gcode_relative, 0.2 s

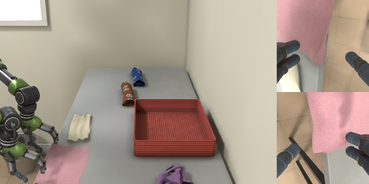R 290 -110 824, 54 -1 -84, 84 -1 54, 67, tips 0 -43 146, 12 41 146, -12 41 146. L 290 105 824, 54 0 -84, -84 1 -54, 67, tips 0 42 145, 12 -41 146, -12 -41 146. Base. Camera 677 -1199 1587, 0 93 -37, 100 0 0

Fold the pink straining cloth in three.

T1 G91 G1 X-0.2 Y-0.1 Z-7.7 A-0.3 B-2.5 C-0.1 S67.8
T2 G91 G1 X-2.0 Y0.0 Z-8.3 A0.0 B-2.4 C0.1 S67.7
